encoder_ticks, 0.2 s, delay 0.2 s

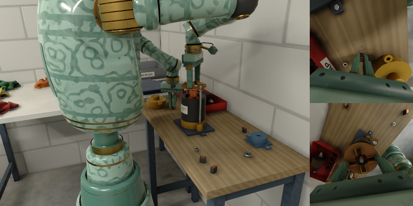R joints 99 12 -107 107 -117 88 -65, 376 -5 980, 1 -1 -100, -73 -69 0, 81. L joints 64 47 -98 106 83 -81 -36, 375 219 805, -1 0 -100, -81 59 1, 11. Torso joints 378. Base. Camera -77 -857 1243, 29 89 -34, 94 -33 -4
3176,2187,832,3260,715,3051,1307,81,2778,2582,935,3256,2995,1127,1635,11,378,0,0,2048

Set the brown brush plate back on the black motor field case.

3133,2177,802,3236,685,3018,1318,71,2778,2582,935,3256,2995,1127,1635,0,378,0,0,2048
